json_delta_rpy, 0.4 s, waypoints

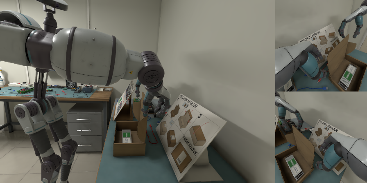R 759 -252 243, -25 25 -93, 72 69 -1, 48, tips 22 24 153, 30 92 155, 6 93 154. L 683 18 244, -7 -34 -94, -97 22 0, 48, tips 21 -24 153, 30 -92 154, 6 -92 155. Base. Camera 786 -827 468, -16 96 -23, 98 18 5

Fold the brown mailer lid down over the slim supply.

{"right": {"position": {"x": 1.4, "y": 5.7, "z": -26.3}, "rotation": {"roll": 0.0, "pitch": -0.1, "yaw": 0.5}, "thumb": {"thumb_x": -0.1, "thumb_y": 0.7, "thumb_z": 0.0}, "index": {"index_x": 0.0, "index_y": 0.2, "index_z": -0.1}, "middle": {"middle_x": 0.0, "middle_y": -0.1, "middle_z": 0.0}}, "left": {"position": {"x": 1.4, "y": -2.1, "z": -25.3}, "rotation": {"roll": 0.1, "pitch": 0.1, "yaw": -0.1}, "thumb": {"thumb_x": -0.4, "thumb_y": -0.5, "thumb_z": 0.0}, "index": {"index_x": 0.0, "index_y": -0.5, "index_z": 0.0}, "middle": {"middle_x": 0.0, "middle_y": 0.1, "middle_z": 0.0}}}
